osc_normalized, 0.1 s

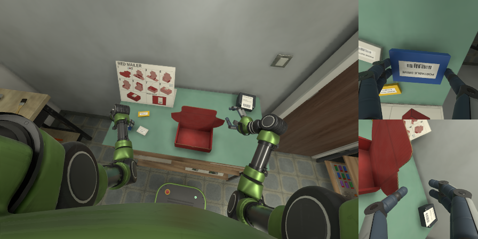R 551 -193 261, 74 49 -45, 61 -22 77, 43, tips 0 -31 146, 12 29 147, -12 30 147. L 495 468 48, 12 0 -99, 1 100 0, 106, tips 0 62 146, 12 -61 147, -12 -61 148. Base. Camera 99 13 935, 48 8 -87, 17 -99 0

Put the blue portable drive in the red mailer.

[-0.002, -0.001, 0.001, 0.000, 0.000, 0.000, 0.31, 0.000, 0.000, 0.000, 0.000, 0.000, 0.000, 0.000, 0.000, 0.000, -0.013, -0.146, 0.038, -0.005, -0.008, 0.001, -0.44, 0.000, 0.000, 0.000, 0.000, 0.000, 0.000, 0.000, 0.000, 0.000, 0.000, 0.000, 0.000]
